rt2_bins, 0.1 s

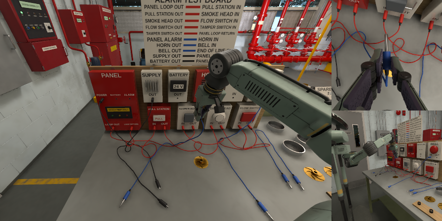R 742 -5 249, 31 17 -93, 46 -89 -1, 13. Base. Camera 243 21 568, 82 20 -53, 24 -97 0

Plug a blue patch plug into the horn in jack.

0 147 125 131 128 128 119 255 128 128 128
